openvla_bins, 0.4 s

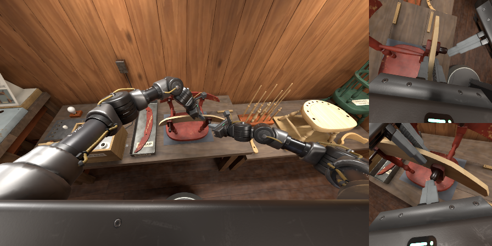R 157 17 733, -51 -12 85, 76 -52 38, 0. L 107 -38 745, 56 44 70, 9 81 -58, 12. Base. Camera 828, 0 -59 -81

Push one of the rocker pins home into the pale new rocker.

128 132 124 128 128 128 0 128 127 128 128 128 128 0 128 128 128
